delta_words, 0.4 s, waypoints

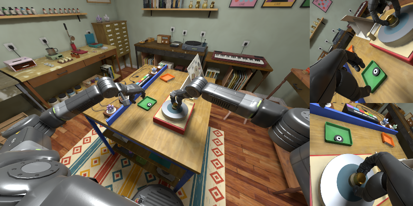R 131 447 467, 0 100 0, -34 0 94, 30, tips 15 25 124, 23 70 125, 7 70 125, -10 42 56, -22 42 51. L -101 415 483, 6 95 31, -75 25 -61, 44, tips 15 -17 124, 23 -77 125, 6 -76 125, -10 -40 66, -21 -39 60. Base. Camera 578, 0 68 73, 100 0 0

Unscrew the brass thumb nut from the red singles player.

R left 2 away 1 cw 49t500501500i500499500m500499501r500499502l501499502 L right 0 tipaway 0 close 1t500501500i500500500m500500500r500500499l500500500 B499500500
